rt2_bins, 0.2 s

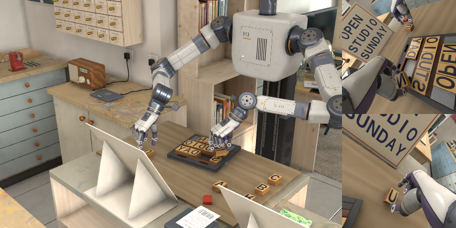R 630 -166 64, -1 0 -100, 100 -5 -1, 33, tips 15 13 124, 15 80 125, 6 44 74, -10 40 66, -22 39 60. L 475 89 78, -2 0 -100, -85 52 1, 25, tips 15 -19 124, 15 -73 125, 7 -45 63, -10 -42 56, -22 -41 51. Base. Camera 1596 930 825, -65 -65 -39, -70 72 -2

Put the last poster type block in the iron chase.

0 128 128 128 128 128 128 167 128 128 128 128 128 128 128 128 128 128 128 128 128 128 128 137 107 128 128 127 186 229 128 128 128 128 128 128 128 128 128 128 128 128 128 128 128 128 128 128
